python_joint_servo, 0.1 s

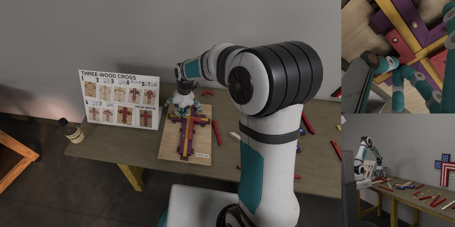R joints -25 26 105 0 50 -155, 527 219 47, -2 0 -100, -100 1 2, 6, tips 0 -12 144, 90 -29 145, 7 8 145, -6 8 145, -90 -29 145. Torso joints 527. Base. Camera 15 199 705, 60 9 -80, 15 -99 0
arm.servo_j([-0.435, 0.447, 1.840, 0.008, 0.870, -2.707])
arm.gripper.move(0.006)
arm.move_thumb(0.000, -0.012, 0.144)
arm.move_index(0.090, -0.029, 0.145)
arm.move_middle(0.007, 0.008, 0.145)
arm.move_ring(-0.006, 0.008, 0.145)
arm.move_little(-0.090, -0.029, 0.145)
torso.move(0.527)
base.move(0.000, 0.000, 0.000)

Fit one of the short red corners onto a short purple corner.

arm.servo_j([-0.434, 0.447, 1.839, 0.009, 0.873, -2.709])
arm.gripper.move(0.000)
arm.move_thumb(0.000, -0.003, 0.139)
arm.move_index(0.091, -0.030, 0.144)
arm.move_middle(0.001, 0.001, 0.139)
arm.move_ring(0.000, 0.000, 0.139)
arm.move_little(-0.090, -0.029, 0.144)
